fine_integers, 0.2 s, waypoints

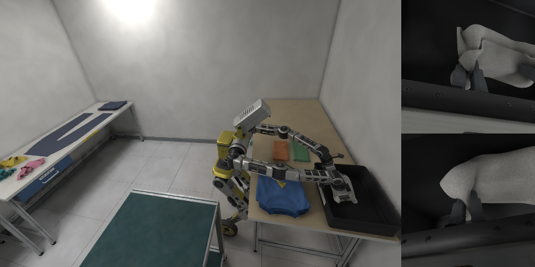R 713 -191 878, 43 19 -88, -19 98 11, 10. L 691 -40 884, 53 -19 -82, 0 -97 23, 9. Base. Camera 328 -1159 1913, -40 75 -54, 91 39 -13
71270,-19055,87830,-2229,26571,2111,986,69096,-4043,88436,28035,926,8098,925,0,0,0

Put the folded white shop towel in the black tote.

71479,-19126,86631,-2311,26559,2022,418,69174,-3948,87433,28108,1000,8251,302,-1,5,2
